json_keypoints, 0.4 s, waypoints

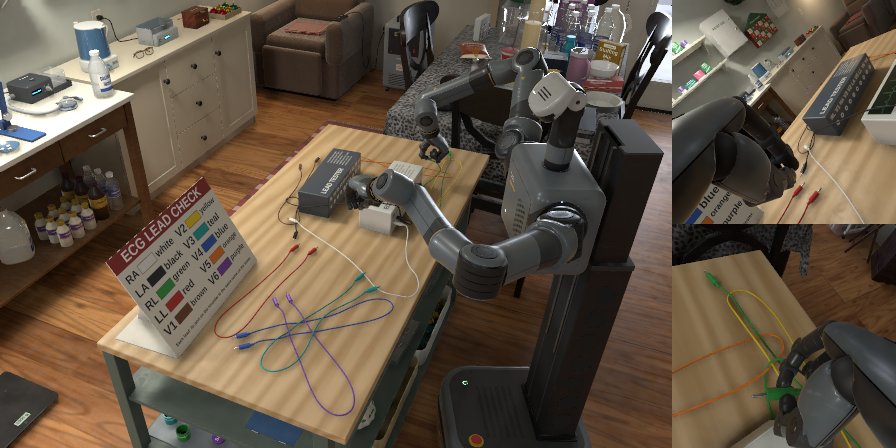R 285 -562 102, 33 -19 -92, -94 -18 -30, 0, tips 14 35 107, 25 54 109, 6 45 63, -14 43 56. L 531 -62 234, 18 -29 -94, -51 79 -34, 0, tips 16 -42 122, 24 -53 125, 6 -51 124, -13 -52 121. Base. Camera 564 1322 1129, 2 -82 -57, -100 -2 0
{"right": {"points": [244.7, -539.7, 212.7, 294.2, -560.6, 105.0, 275.5, -564.2, 98.9], "thumb": [14.4, 35.5, 107.1], "index": [24.6, 54.2, 109.1], "middle": [5.6, 45.2, 63.5], "ring": [-13.5, 42.6, 56.5]}, "left": {"points": [509.0, -27.2, 347.2, 525.7, -53.8, 231.0, 535.9, -69.7, 237.8], "thumb": [16.0, -42.3, 121.7], "index": [24.0, -52.8, 125.0], "middle": [5.6, -51.0, 124.4], "ring": [-13.0, -51.5, 121.0]}, "base": [0.0, 0.0, 0.000]}

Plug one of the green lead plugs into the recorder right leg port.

{"right": {"points": [261.6, -447.2, 231.6, 323.9, -439.5, 128.8, 308.1, -448.6, 120.6], "thumb": [19.6, 50.7, 99.3], "index": [23.6, 39.7, 98.9], "middle": [5.6, 45.3, 63.5], "ring": [-13.4, 42.5, 56.6]}, "left": {"points": [476.7, -112.6, 304.7, 487.4, -154.9, 192.5, 492.2, -172.3, 201.3], "thumb": [16.1, -41.9, 121.7], "index": [24.0, -50.7, 124.3], "middle": [5.6, -50.2, 123.9], "ring": [-12.6, -51.6, 121.0]}}
